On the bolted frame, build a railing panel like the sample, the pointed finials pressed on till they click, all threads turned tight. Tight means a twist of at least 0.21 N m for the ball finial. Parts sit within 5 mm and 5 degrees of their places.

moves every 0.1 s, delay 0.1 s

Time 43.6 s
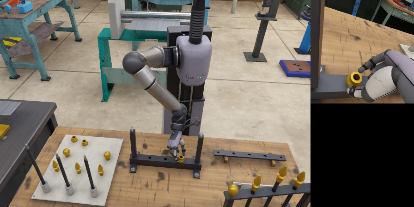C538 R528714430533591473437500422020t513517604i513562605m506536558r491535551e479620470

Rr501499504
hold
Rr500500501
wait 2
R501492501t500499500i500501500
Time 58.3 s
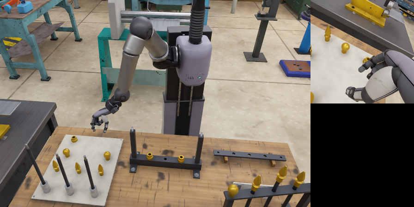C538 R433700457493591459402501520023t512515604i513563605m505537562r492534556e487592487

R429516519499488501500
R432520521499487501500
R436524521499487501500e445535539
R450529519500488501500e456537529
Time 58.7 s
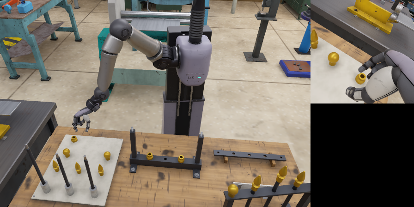C538 R411705462498590457400501507023t512515604i513563605m505537562r492534556e465598500

R465532514500490501500e467536517
R482530509500493501500e478531506
R492527504e486526496
R498524502e492521491
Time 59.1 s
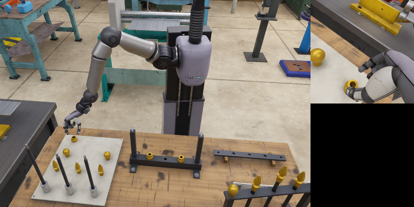C538 R400714467502590457400501497023t512515604i513563605m505537562r492534556e453609508

R500520500
R501514500
R501507500
hold
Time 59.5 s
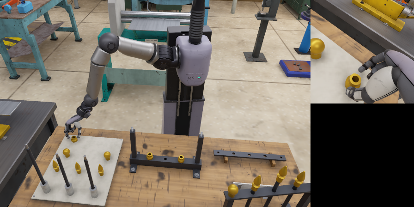C538 R399721467502590457400500496023t512515604i513563605m505537562r492534556e450615505

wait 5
R501499499
hold
hold
R501499500
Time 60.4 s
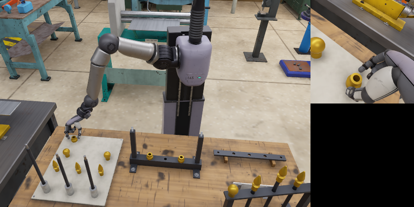C538 R399721467502590457400500496023t512515604i513563605m505537562r492534556e450616505

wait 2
Rt500505500i500495500
hold
Ri500495500
Rt500504500i500495500
Ri500495500
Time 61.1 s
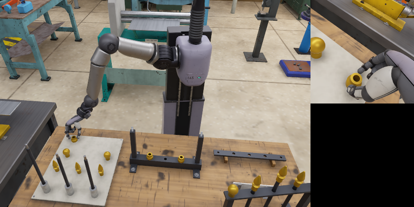C538 R399721467502590457400500496017t513519604i513560605m505537562r492534556e450616505

Rt500503500i500495500
Rt500503500i500494500
Rt500503500i500494500
Rt500499500i500498499
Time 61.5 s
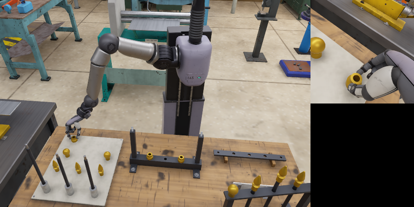C538 R399721467502590457400500496011t513522604i513554606m505537562r492534556e450616505

Rt500504499i500494498r500500499
Rt501509498i502491497m500500497r500500497
Rt501513497i502490497
hold
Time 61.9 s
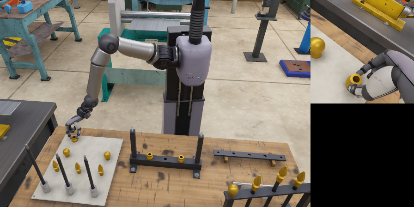C538 R399721467502590457400500496010t513522604i513552605m505537562r492534555e450616505

Ri501489497m500500497r500500498
Rt501512497r500500498
Rm500500497r500500498
Ri502489496r500500498
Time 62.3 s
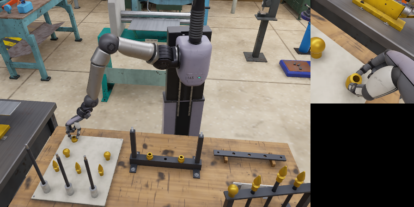C538 R399721467502590457400500496009t513523604i513552606m505537558r492534552e450616505

hold
Rm500500498r500500498
hold
Re496501509
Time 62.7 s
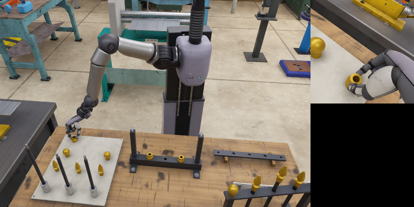C538 R399721467502590457400500496009t513523604i513551605m505537556r492534550e450616505

Rm500500498r500501498e493503515
Re492503519
R502496500e494501517
R502491500e500495509
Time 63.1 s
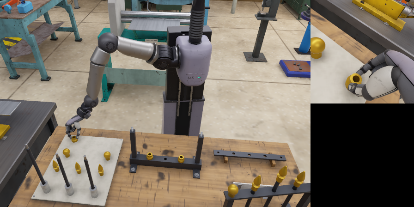C538 R399721467502590457400500496009t513523604i513551605m505537554r492535548e449616508

R506485498500504500500m500501499r499501499e508487495
R511479494500509500500e519479478
R521475489500514500500
R533472485500519500500
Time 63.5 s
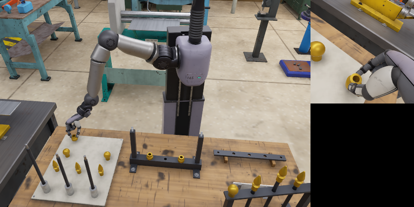C538 R400718467500590457400500499010t513523604i513551605m505538553r491536547e450613508

R545471483500522500500
R556471484501523500500
R564474486501522500500
R569478488501520500500
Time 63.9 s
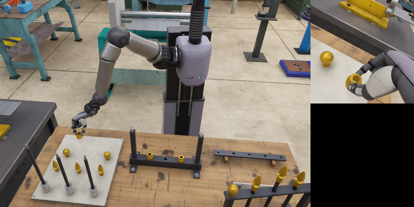C538 R411709462491590457402500521010t513523604i513551605m505538552r491536546e466603493

R572482490500517500500
R573485491500513500500e589491471
R574488492500509500500e585494483
R574490491e576494494
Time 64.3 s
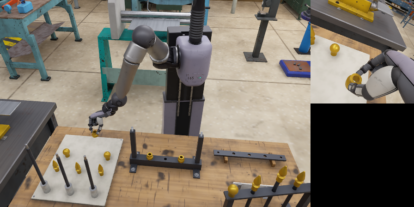C538 R430703458484590460407500538010t513523604i513551605m505538552r491536546e493597479

R573492490501501500500e567494503
R572493488500496500500
R571494486500492500500
R571495484500488500500e528488518
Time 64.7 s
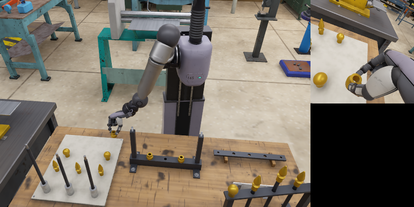C538 R455700454481590461409499542010t513523604i513551605m505538552r491536546e515595478

R569496482500484500500e517488518
R567497479500480500500e505488515
R563497478500477500500e505492511
R558499477500476500500e499494507
